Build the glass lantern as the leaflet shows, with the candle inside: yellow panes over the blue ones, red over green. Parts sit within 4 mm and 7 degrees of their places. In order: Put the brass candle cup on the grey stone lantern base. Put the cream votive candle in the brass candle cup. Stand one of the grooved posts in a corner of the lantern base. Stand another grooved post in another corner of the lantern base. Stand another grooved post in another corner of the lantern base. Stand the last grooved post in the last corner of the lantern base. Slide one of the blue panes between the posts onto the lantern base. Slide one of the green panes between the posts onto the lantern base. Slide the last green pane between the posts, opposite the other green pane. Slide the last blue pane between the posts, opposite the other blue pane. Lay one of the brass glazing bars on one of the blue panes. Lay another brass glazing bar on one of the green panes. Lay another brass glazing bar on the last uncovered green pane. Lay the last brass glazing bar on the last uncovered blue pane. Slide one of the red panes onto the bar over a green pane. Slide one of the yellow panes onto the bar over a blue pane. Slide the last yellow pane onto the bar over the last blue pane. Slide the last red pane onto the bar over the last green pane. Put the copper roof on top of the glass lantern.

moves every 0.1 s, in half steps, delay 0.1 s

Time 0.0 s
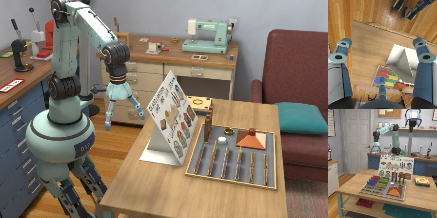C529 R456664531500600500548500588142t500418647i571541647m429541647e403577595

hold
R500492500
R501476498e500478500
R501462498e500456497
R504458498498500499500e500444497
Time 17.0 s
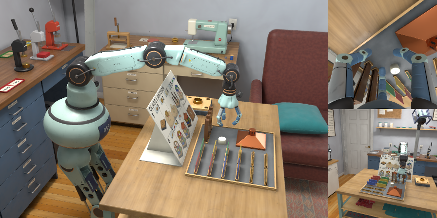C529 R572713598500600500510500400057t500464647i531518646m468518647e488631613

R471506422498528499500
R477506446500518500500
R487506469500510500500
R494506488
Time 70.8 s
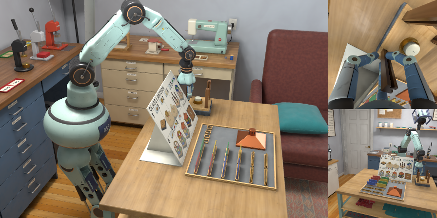C529 R528708661500600500597500478023t500478647i516510645m485510645e464590644

Ri502502500m498502500
Ri502502500m497502500
Ri503501502m497500502
Ri504500502m496499502
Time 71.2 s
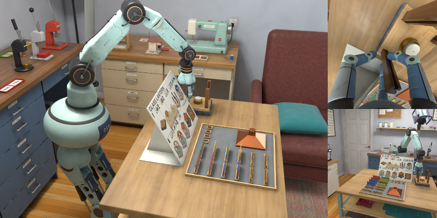C529 R528708661500600500597500478029t500476647i517513645m482513644e464590644

Ri503499502
hold
hold
hold
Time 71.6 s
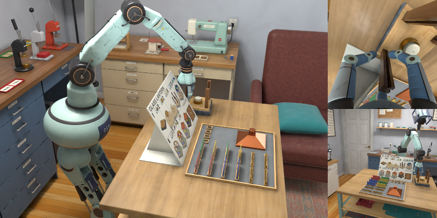C529 R528708661500600500597500477032t500476647i521512647m479512646e464590644

hold
hold
hold
hold
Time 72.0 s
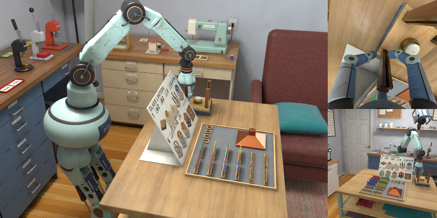C529 R528708661500600500597500477032t500476647i521512647m479512646e464590644

hold
hold
hold
hold
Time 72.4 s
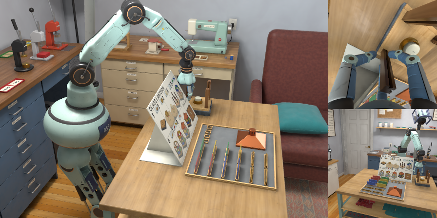C529 R528708661500600500597500477032t500476647i521512647m479512646e464590644

R500488500
R500474500
R500448500
R500426500
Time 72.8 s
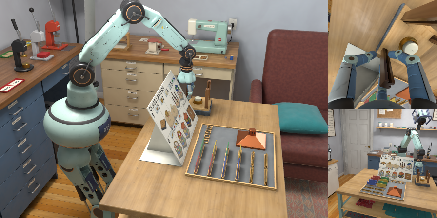C529 R528704661500600500597500478032t500476647i521512647m479512646e461587644

R500400500
R500384500
R502374494
R504378483
